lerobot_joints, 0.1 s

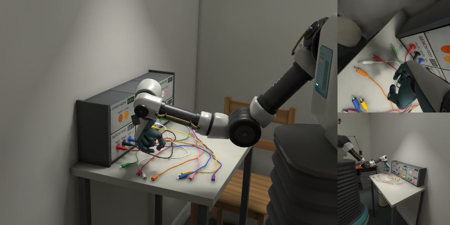R joints 31 10 75 -11 -104 11, 465 -367 63, -58 -8 -81, 75 -44 -49, 5, tips 17 32 107, 18 62 108, 6 43 75, -10 40 66, -22 39 60. Torso joints 439. Base. Camera 393 963 621, 3 -95 -30, -100 -4 2
{"j1.pos": 30.6, "j2.pos": 10.1, "j3.pos": 74.9, "j4.pos": -11.1, "j5.pos": -104.2, "j6.pos": 10.6, "grip.pos": 6, "thumb_x.pos": 17.3, "thumb_y.pos": 32.4, "thumb_z.pos": 106.8, "index_x.pos": 18.1, "index_y.pos": 62.0, "index_z.pos": 108.1, "middle_x.pos": 6.5, "middle_y.pos": 43.3, "middle_z.pos": 74.7, "ring_x.pos": -9.7, "ring_y.pos": 40.2, "ring_z.pos": 66.5, "little_x.pos": -21.5, "little_y.pos": 38.7, "little_z.pos": 59.6, "t1.pos": 439.0, "forward.pos": 0.0, "left.pos": 0.0, "turn_left.pos": 0.0}

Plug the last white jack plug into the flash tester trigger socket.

{"j1.pos": 30.8, "j2.pos": 9.2, "j3.pos": 74.1, "j4.pos": -14.2, "j5.pos": -103.7, "j6.pos": 20.9, "grip.pos": 5, "thumb_x.pos": 17.4, "thumb_y.pos": 32.4, "thumb_z.pos": 106.8, "index_x.pos": 18.0, "index_y.pos": 62.1, "index_z.pos": 108.1, "middle_x.pos": 5.7, "middle_y.pos": 43.3, "middle_z.pos": 74.1, "ring_x.pos": -9.7, "ring_y.pos": 40.2, "ring_z.pos": 66.6, "little_x.pos": -21.3, "little_y.pos": 39.3, "little_z.pos": 59.1, "t1.pos": 439.0, "forward.pos": 0.0, "left.pos": 0.0, "turn_left.pos": 0.0}
